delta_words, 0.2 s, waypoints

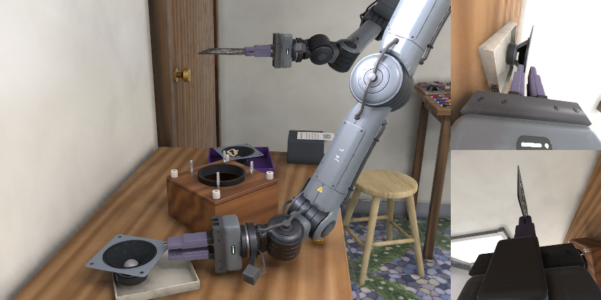R 65 163 1340, -100 0 -6, 0 100 0, 1. L -103 450 744, -99 4 -10, -4 -100 0, 12. Base. Camera 508, -1 33 94, 100 2 0

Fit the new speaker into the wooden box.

R right 0 tipaway 0 close 1 L left 9 down 1 near 2 ccw 1 B500500500
